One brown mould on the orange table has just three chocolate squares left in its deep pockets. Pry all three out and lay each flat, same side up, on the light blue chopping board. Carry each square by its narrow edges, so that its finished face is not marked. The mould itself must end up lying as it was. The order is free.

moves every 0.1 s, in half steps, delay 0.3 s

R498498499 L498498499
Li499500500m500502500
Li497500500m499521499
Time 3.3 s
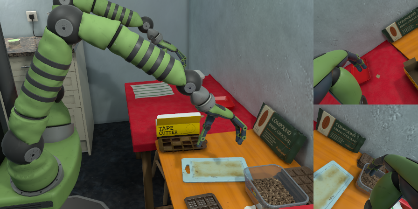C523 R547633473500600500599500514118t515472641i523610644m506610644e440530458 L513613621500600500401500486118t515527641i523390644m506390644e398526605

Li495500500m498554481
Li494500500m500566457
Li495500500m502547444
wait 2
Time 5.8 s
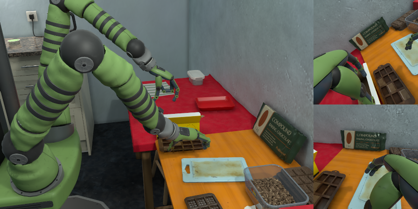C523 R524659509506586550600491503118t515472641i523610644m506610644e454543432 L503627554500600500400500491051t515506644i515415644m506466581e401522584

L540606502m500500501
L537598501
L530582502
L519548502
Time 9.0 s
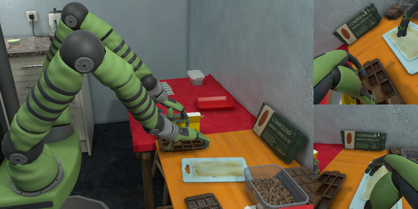C523 R523659509506586550600491502118t515472641i523610644m506610644e454542432 L514660548500600500400500492048t515504644i515415644m506466581e424535544

L510556502t500495501i500505500
L512558503
L508554501t499500500i500501500
L504544502t499499500i500502500
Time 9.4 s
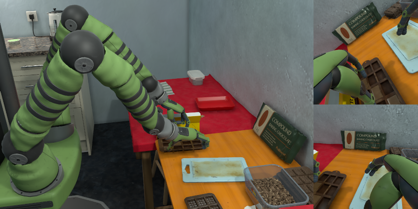C523 R523659509506586550600491502118t515472641i523610644m506610644e454543432 L515663548499600500400499492043t516500645i515419644m506466581e425538537

L499532502t499497501i500504500m500500497e515542454
L499520502t499500500i500500501m500501500e510530467
L497512501t500499500i500499500m500501501e504520480
Le502508494
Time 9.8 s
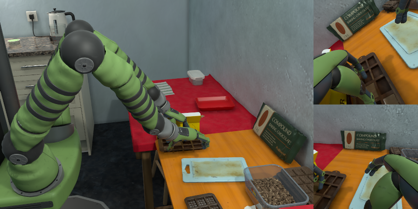C523 R523659509506586550600491502118t515472641i523610644m506610644e454542432 L516673548499600500400499492040t515499645i515421644m506466581e430549524

hold
Li500501500
Lt500495500i500505500
hold
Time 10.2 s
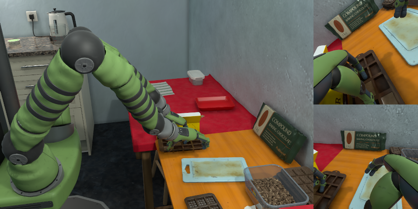C523 R523659509506586550600491502118t515472641i523610644m506610644e454543432 L516677549500600500400500492039t515498645i515422644m506466581e431553519

Lt499495501i500505500
Lt499500500i500501500
Lt499496501i500504499m500500499
Lt500490501i501508498m500500496
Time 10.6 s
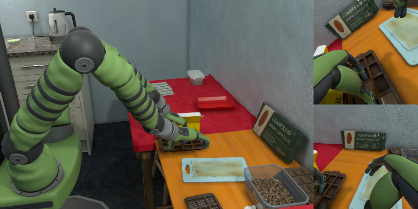C523 R523659509506586550600491502118t515472641i523610644m506610644e454542432 L516677549500600500400500492033t516495646i515426644m506466581e431553519

Lt500486502i501512497
Lm501500496
Lt500487502i501512498m501500496
hold
Lm500500496
Li500512497m500500496
hold
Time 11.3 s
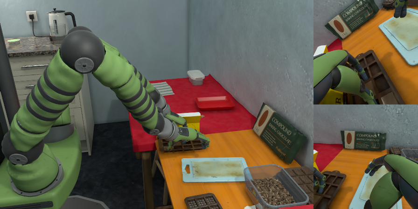C523 R523659509506586550600491502118t515472641i523610644m506610644e454542432 L516676549499600500400499492031t516492646i516428644m507465576e431553520

Lm500500496
hold
Lm500500496
hold
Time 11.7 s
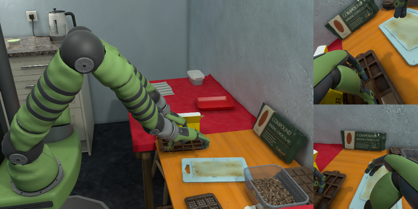C523 R523659509506586550600491502118t515472641i523610644m506610644e454542432 L516676549499600500400499492031t516492646i515428644m507465573e431553520

L500498500m500499496
L500496496
L504494486
L509494469
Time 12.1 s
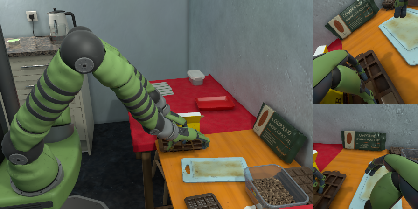C523 R523659509506586550600491502118t515472641i523610644m506610644e454542432 L516676549499600500400499492031t515492646i515428644m506465569e431553520

L514496452
L514496443
L515498445
L509500465
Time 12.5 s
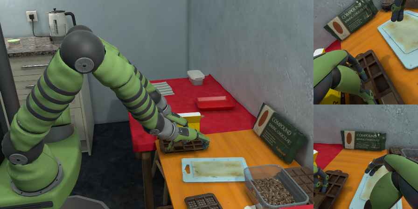C523 R523659509506586550600491502118t515472641i523610644m506610644e454542432 L518676545500600500400500492031t515492646i515428644m506464567e431552520

L505504483
L500502496
L499500497
hold
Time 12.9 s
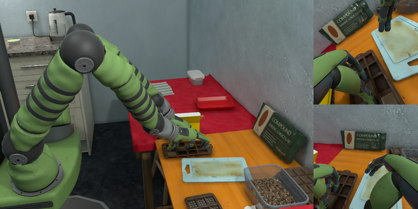C523 R523659509506586550600491502118t515472641i523610644m506610644e454542432 L520676536500600500400500492031t515492646i515428644m506464567e431551522

hold
Lt501490502i501511498
Lt500495501i500505499
Lt500500499i500499500
Lt500501500i500499500
Lt500501500i500498500
Lt500502500i500498500
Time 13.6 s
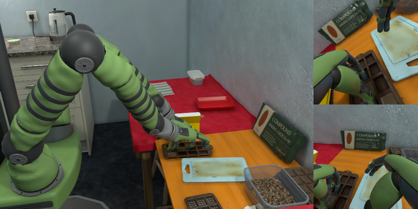C523 R523659509506586550600491502118t515472641i523610644m506610644e454542432 L520676536499600500400499492032t515493646i514427644m506464567e432551522

Lt500503500i500497500
Lt500503500
Lt500503500
L497484501t501502499
L499466502t501502499i501501500m500502508
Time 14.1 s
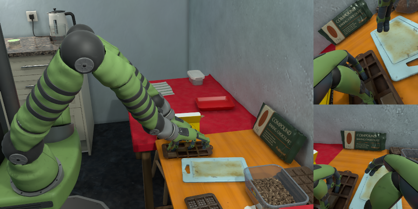C523 R523659509506586550600491502118t515472641i523610644m506610644e454542432 L520677535500600500400500492036t515495646i514424644m506464567e431551522

L506462511495500496500t500495500i500507500m500503514e490482513
L518476525489498489500t500488501i501512500m500502512e493520466
L526492535485498485500t499488501i500512500e502548440
L531494539484498482500t499488501i500512500e514550452
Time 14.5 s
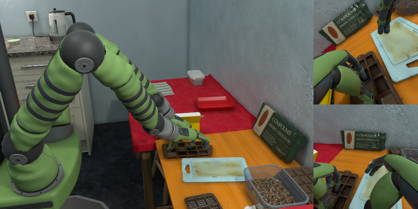C523 R523659509506586550600491502118t515472641i523610644m506610644e454542432 L520674535500600500400500492040t515498645i515423644m506465569e431549525

L533494540482500481500t499488500i500505500
L531494539482498481500t499488500i500506500
L523498532487498486500t499498500i501504499m500501501
Lt499500500i500501500m500501501
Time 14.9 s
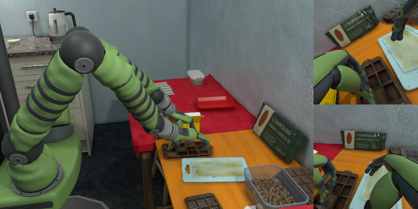C523 R523659509506586550600491502118t515472641i523610644m506610644e454543432 L525671540508599492401507491020t516487646i515437644m506466579e431554518

Lt499499500i500501500
Lt499494500i500503499m501500499
Li500504499m501500497
Lt498498500i499500500m500501502
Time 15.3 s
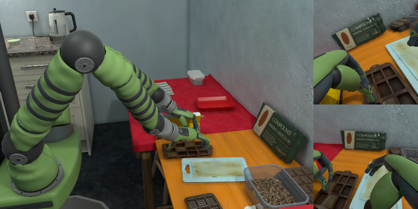C523 R523659509506586550600491502118t515472641i523610644m506610644e454542432 L530671546517597484402515489011t516480647i516442644m506466580e435559517

Lt499499499i500501500m500501502
L497498501i500498501
L497496501t499499499m500500502
hold
hold
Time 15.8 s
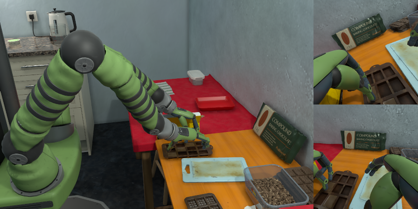C523 R523659509506586550600491502118t515472641i523610644m506610644e454542432 L530671545517597484402515489006t517476647i515444643m506466580e435559517

L497498501
hold
Lm500501502
L499502502
L502510505
L504518506500502500500
L502516505
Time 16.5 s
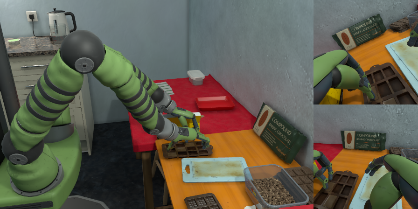C523 R523659509506586550600491502118t515472641i523610644m506610644e454542432 L530670545517597484402515489005t517474646i515442644m506465581e435559517

L499512502t499502498
hold
L499502502e501510492
L502498501e502508494
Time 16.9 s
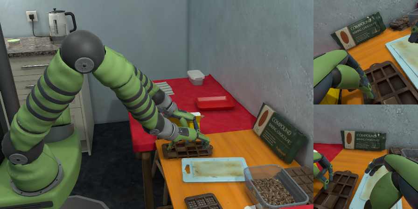C523 R523659509506586550600491502118t515472641i523610644m506610644e454542432 L531673546516597484402515490004t517474646i515442644m506466582e437561517

L504498502t498507499e503506499
L504494502t497508499e503498503
L501490503t498506499e500494504
L496486500t498505499e495490502
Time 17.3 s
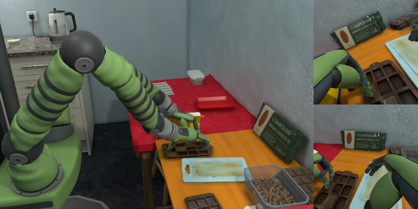C523 R523659509506586550600491502118t515472641i523610644m506610644e454542432 L531674546516597484402515490001t517470646i515442644m506466582e437562516

L483488499t499503499e486490496
L459492495t499503498
L446496494
L459496495
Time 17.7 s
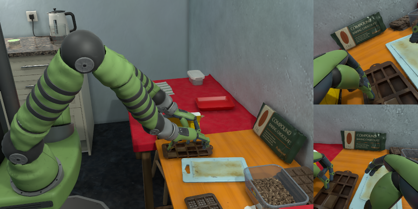C523 R523659509506586550600491502118t515472641i523610644m506610644e454542432 L531673546516597484402515490004t517473646i515442644m506466582e437561516

hold
hold
hold
L516500503500500504500t499507499i500499500
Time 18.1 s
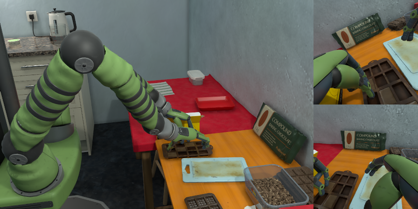C523 R523659509506586550600491502118t515472641i523610644m506610644e454542432 L524672545517597484402515490001t517470646i515442644m506466582e432559513

L537500505499502506500t499513499i500494500e530494537
L551500507498502510500t499515499i500491500e540490554
L550500506498502510500
L534502506
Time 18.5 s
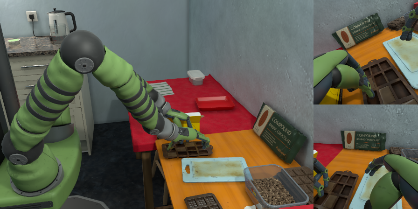C523 R523659509506586550600491502118t515472641i523610644m506610644e454542432 L524672545516597484402514490002t517471646i515442644m506466582e432559514

L516508503
L502510501
L500510500
Lt499505498
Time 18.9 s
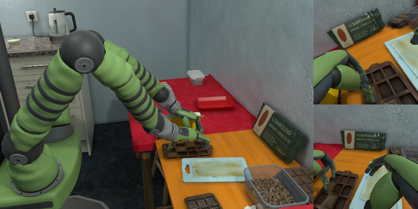C523 R523659509506586550600491502118t515472641i523610644m506610644e454543432 L533672546510598483401508491015t517480647i515433644m506467583e439557524

L502502501t498506498
L504502502t498507498
L506502502t497508498
Lt497508498
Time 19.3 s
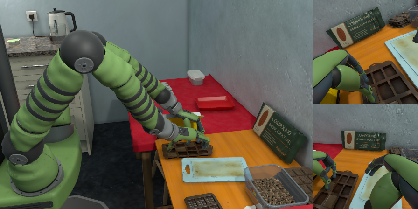C523 R523659509506586550600491502118t515472641i523610644m506610644e454542432 L534674546510598483401508491016t517481647i515433644m506467583e440559524

hold
Lt496507498
hold
hold
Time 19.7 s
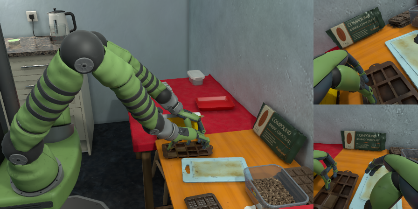C523 R523659509506586550600491502118t515472641i523610644m506610644e454543432 L535674546510598483401508491019t517484647i515433644m506467583e441559524

L496490500t496511497i500495499m500499500
L491478496502500501500t496519496i500490500
L470478478511500505500t496522495i500490500e466474488
L446486457519502510500t500511497e450470474
L430496444525502513500t501502499e443464480
L431498447524500515500t502499499m500500499e455456504
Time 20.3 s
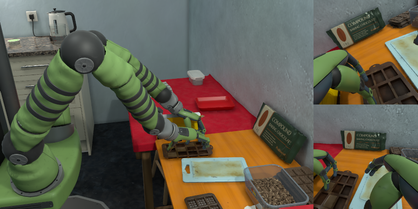C523 R523659509506586550600491502118t515472641i523610644m506610644e454543432 L534673546509598483401508491027t515490646i515428644m506467583e440557525

L454512465518500510500t500500499e475482498
L480522485
L494530499
L497522501
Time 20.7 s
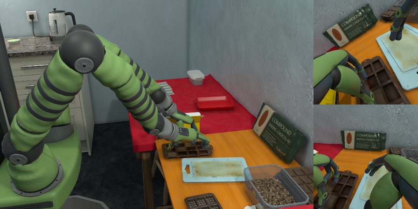C523 R523659509506586550600491502118t515472641i523610644m506610644e454542432 L523672538502600496400502492037t516496645i515422644m506466583e430551522

L497512501t499502500m501501499
hold
Lt499502500
Lt499497500i500503500m500500499
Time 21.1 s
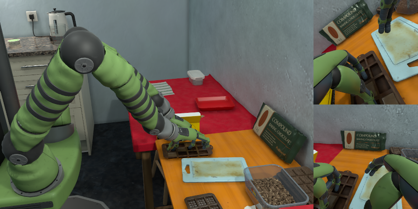C523 R523659509506586550600491502118t515472641i523610644m506610644e454543432 L520676536500600500400500492036t516495646i515422644m506466582e430553518

Lt499496500i500505500
Lt499496500i500505500
Lt499500500i500505500
Lt499498500i500503499
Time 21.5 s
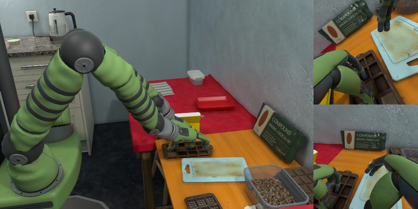C523 R523659509506586550600491502118t515472641i523610644m506610644e454543432 L520677536500600500400500492035t516495646i515424644m506466582e430554517

Lt499493501i500506498m500501497
Lt499488502i500509498m500500496
Li501510498m500500496
Lt500488502i501511498m501500496
Lm501500496
Lm500500496
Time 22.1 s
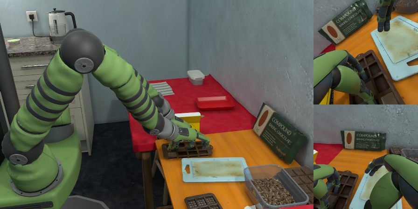C523 R523659509506586550600491502118t515472641i523610644m506610644e454543432 L520676536500600500400500493031t515493646i515427644m506466580e430554517

Lm500500496
hold
Lm500500496
hold
Lm500500496
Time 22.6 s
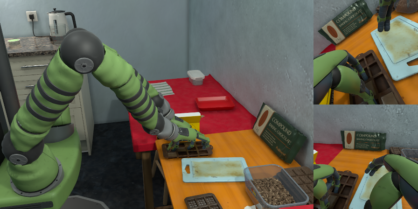C523 R523659509506586550600491502118t515472641i523610644m506610644e454543432 L520676536500600500400500492031t516492646i515427644m506465575e430554517

L497502501499500502500m501500496
L490512502499500508500e528474562
L493502501500500511500m500499496e545448628
L502492501e553446671
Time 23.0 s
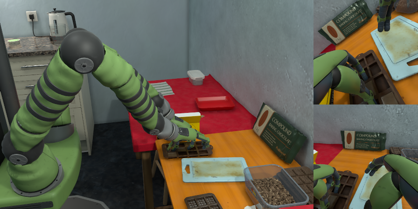C523 R523659509506586550600491502118t515472641i523610644m506610644e454543432 L520676536500600500400500492031t516492646i515427644m506465571e430554517

L504488500499500508500t500492501m500499497e554464684
L506476501499500508500e549478691
L505468504498500510500e536490661
L503470503499500513500e523500608
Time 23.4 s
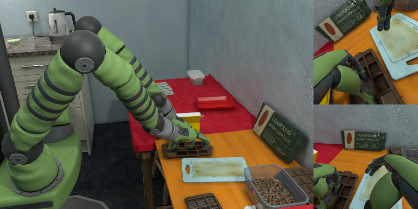C523 R523659509506586550600491502118t515472641i523610644m506610644e454542432 L520676536494600500400494492030t516491647i515426644m506464567e436546536

L504474502498500514500
L508472501498500525500
L512466503496500535500
L516460503495500543500
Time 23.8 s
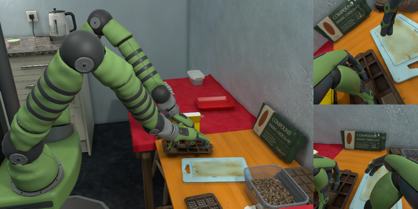C523 R523659509506586550600491502118t515472641i523610644m506610644e454542432 L521672536488599500401488492031t515492646i515428644m507463567e442544564

L519456502496502544500
L522456501496502544500
L524456499496502544500
L528460501496500546500
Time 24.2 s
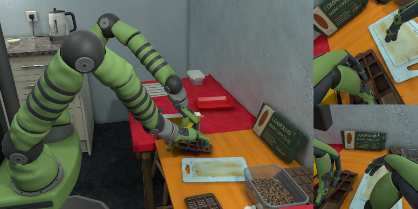C523 R523659509506586550600491502118t515472641i523610644m506610644e454542432 L522665536466594497406466492031t515492646i515428644m507463567e448549579

L525464502497500542500
L516478503499500528500
L502490501499500508500
L487510501502500486500
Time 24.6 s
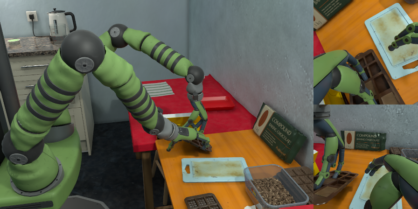C523 R523659509506586550600491502118t515472641i523610644m506610644e454542432 L526657536441580495420440494031t515492646i515427644m507463567e458561581

L476524501503500467500
L470534498504500456500
L470538498503500453500
L472540499502500455500
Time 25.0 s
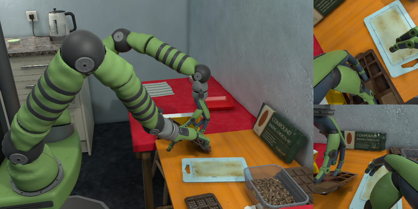C523 R523659509506586550600491502118t515472641i523610644m506610644e454542432 L526656537438579496422438494031t515492646i515427644m507463567e461566580

L474540500502500455500e457448473
L477538499504500456500
L481534498503500458500
L486524498503500468500
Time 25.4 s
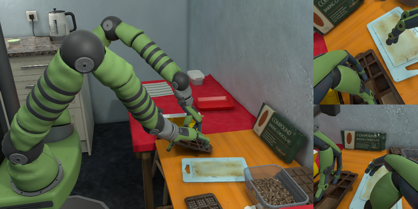C523 R523659509506586550600491502118t515472641i523610644m506610644e454542432 L523665536464593498407464493031t515492646i515428644m507463567e451553581

L490516498500500480500
L496512500501500487500
L497512501501500487500
L496510500501500487500
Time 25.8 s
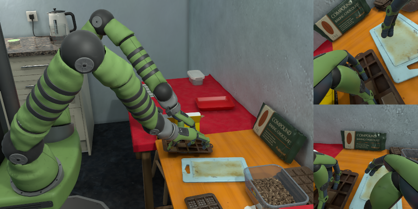C523 R523659509506586550600491502118t515472641i523610644m506610644e454542432 L521671536487599499401487492031t515492646i515428644m507463567e443544568

L493508501502500490500e482502431
L494508504502500490500
L497510503500500489500e501506483
L496512498499500491500e507506494
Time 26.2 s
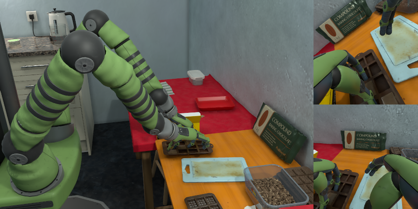C523 R523659509506586550600491502118t515472641i523610644m506610644e454542432 L521674536494600499400494493031t515492646i515428644m507463567e440543555

L497510497e510506507
hold
hold
hold
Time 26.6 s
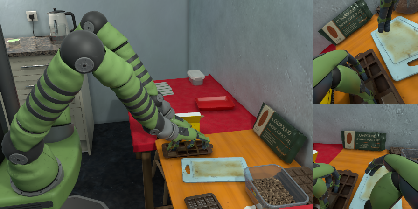C523 R523659509506586550600491502118t515472641i523610644m506610644e454542432 L520676536500600500400500493031t515492646i515427644m507463567e439544549

Lt501494501i500506499
Lt500499500i500501500
Lt500501500i500499500
Lt500502500i500499500
Lt500502500i500498500
hold
R512500507 L499492502
R546502524 L499472502
